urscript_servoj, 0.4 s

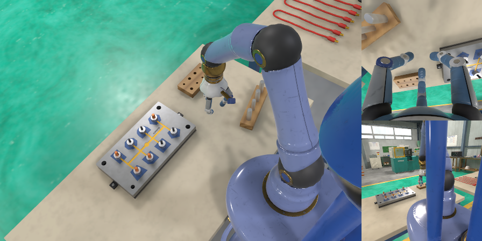R joints 15 20 -4 120 3 41 -66, 428 -118 978, 1 1 -100, 70 71 1, 39, tips 0 -28 147, 24 14 146, -24 14 147. Torso joints 586. Base. Camera -5 428 1965, 41 -36 -84, -76 -64 -10
servoj([0.2631, 0.3422, -0.0619, 2.0896, 0.0506, 0.7080, -1.1504])
rq_move(184)
set_thumb([0.000, -0.028, 0.147])
set_index([0.024, 0.014, 0.146])
set_middle([-0.024, 0.014, 0.147])
set_torso([0.586])
set_base([0.000, 0.000, 0.0000])

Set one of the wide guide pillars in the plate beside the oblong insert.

servoj([0.4734, 0.2441, -0.1213, 2.2667, 0.0556, 0.6409, -1.4260])
set_index([0.025, 0.014, 0.147])
